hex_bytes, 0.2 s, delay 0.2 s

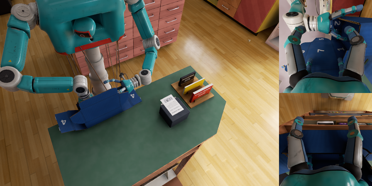R -273 907 544, 2 100 -3, 97 -2 -26, 126, tips 0 -72 123, 74 0 123, 0 73 123, -73 0 123. L -144 805 577, -87 7 -49, -30 71 63, 120, tips 0 66 123, 67 0 123, 0 -68 123, -67 0 124. Base. Camera 918, 1 81 59, 100 -1 0

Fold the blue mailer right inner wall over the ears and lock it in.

8008008008008008000018008008008008008008008008008008008007EF8057FE8008008000128008547EF83F8008018007D67FB7BC8007E5800800800
